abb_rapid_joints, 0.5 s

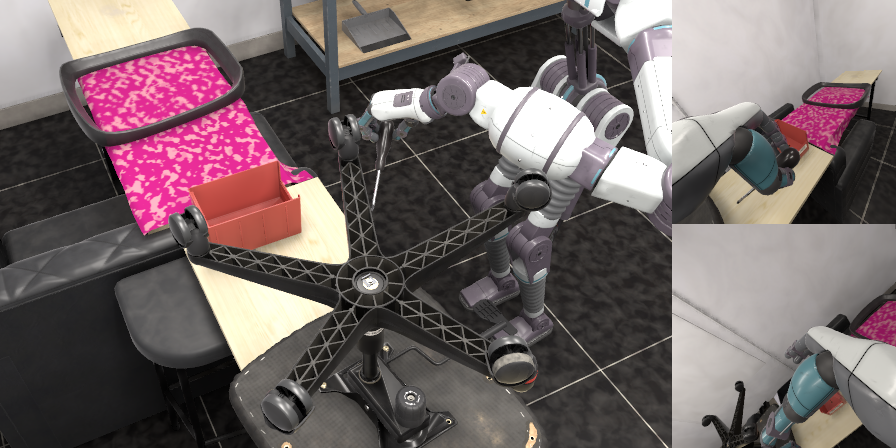R joints 81 62 -21 137 -107 82 -50, 548 -176 730, 40 85 -33, 83 -49 -25, 119, tips 21 -14 152, 30 130 154, 6 130 155. L joints 63 63 -52 132 64 -52 39, 548 104 331, -2 -35 -94, -84 51 -17, 25, tips 21 -33 153, 29 -78 154, 6 -79 154. Torso joints 531. Camera 1181 1247 1388, -28 -64 -72, -90 43 -3
T_ROB_R: MoveAbsJ [81.4,62.3,-21.0,136.8,-106.7,81.5,-50.4], vmax, fine, tool0;
T_ROB_R: g_MoveTo 119.0;
T_ROB_R: Set_thumb [21.3,-13.6,151.9];
T_ROB_R: Set_index [29.9,129.6,153.6];
T_ROB_R: Set_middle [5.8,130.2,154.5];
T_ROB_L: MoveAbsJ [63.1,62.9,-52.4,132.2,64.2,-52.2,38.5], vmax, fine, tool0;
T_ROB_L: g_MoveTo 25.1;
T_ROB_L: Set_thumb [20.8,-33.4,152.8];
T_ROB_L: Set_index [29.5,-78.4,154.3];
T_ROB_L: Set_middle [6.4,-79.4,153.9];
Set_torso [531.0];

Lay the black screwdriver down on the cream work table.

T_ROB_R: MoveAbsJ [81.2,62.4,-21.0,136.8,-106.7,81.4,-50.5], vmax, fine, tool0;
T_ROB_R: Set_thumb [21.2,-13.5,151.9];
T_ROB_L: MoveAbsJ [60.9,56.5,-62.1,126.0,47.2,-53.5,25.1], vmax, fine, tool0;
T_ROB_L: g_MoveTo 10.1;
T_ROB_L: Set_thumb [24.8,-60.4,144.8];
T_ROB_L: Set_index [29.1,-60.7,148.3];
T_ROB_L: Set_middle [5.4,-69.4,149.9];
